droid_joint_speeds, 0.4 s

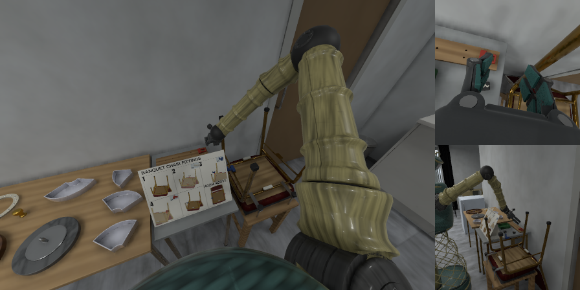R joints 128 33 16 111 39 34 119, 830 -344 906, 65 -13 -75, -18 -98 1, 66. Torso joints 662. Camera 126 -39 1520, 68 -33 -65, -44 -90 0

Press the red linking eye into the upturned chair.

[-0.15, -0.26, 0.14, -0.18, 0.52, 0.45, 0.31, 0.41, -0.002]
